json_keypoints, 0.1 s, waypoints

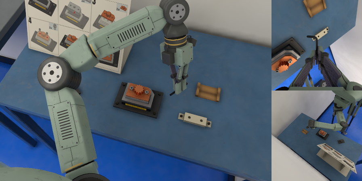R 651 -45 149, -33 -36 -87, -24 -86 44, 5. Base. Camera 246 -97 796, 44 22 -87, 48 -88 1
{"arm": {"points": [689.8, -1.6, 253.8, 653.5, -33.8, 143.3, 647.5, -55.6, 154.6]}, "base": [0.0, 0.0, 0.000]}

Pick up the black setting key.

{"arm": {"points": [610.4, 135.6, 226.2, 593.3, 41.4, 153.0, 598.3, 30.3, 168.9]}, "base": [0.2, -0.6, 0.000]}
